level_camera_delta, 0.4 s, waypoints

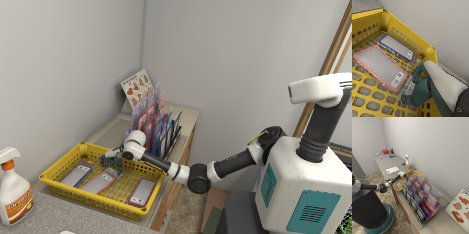R -199 760 871, -1 100 -2, -93 0 37, 50, tips 15 9 124, 21 42 64, 4 106 125, -10 38 59, -21 38 54. Base. Camera 1650, 6 45 89, 99 -13 0

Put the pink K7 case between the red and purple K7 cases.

R508512492498508502499t500500500i499501501m500500499r500500500l501500500 B500500500
